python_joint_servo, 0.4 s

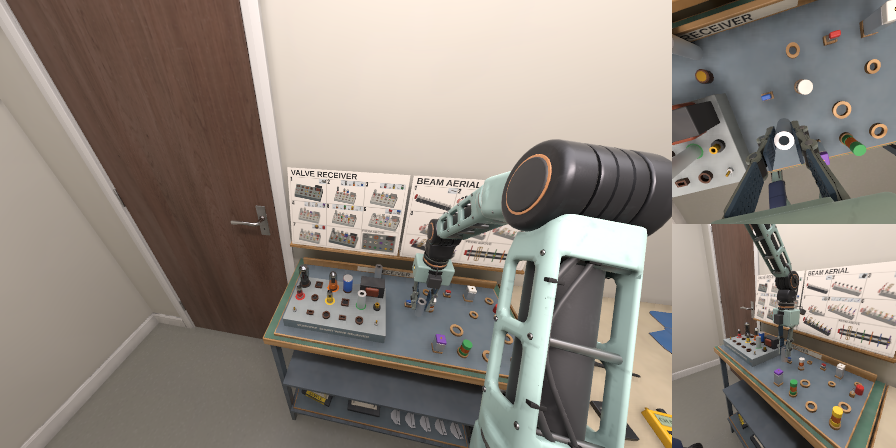R joints 13 33 11 105 -9 43 3, 513 -33 105, 0 0 -100, -1 -100 0, 26. Torso joints 378. Base. Camera 8 151 714, 82 15 -55, 18 -98 0
arm.servo_j([0.220, 0.571, 0.194, 1.831, -0.151, 0.752, 0.060])
arm.gripper.move(0.026)
torso.move(0.378)
base.move(0.000, 0.000, 0.000)

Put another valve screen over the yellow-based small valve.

arm.servo_j([0.079, 0.490, 0.233, 1.794, -0.138, 0.875, 0.222])
arm.gripper.move(0.016)
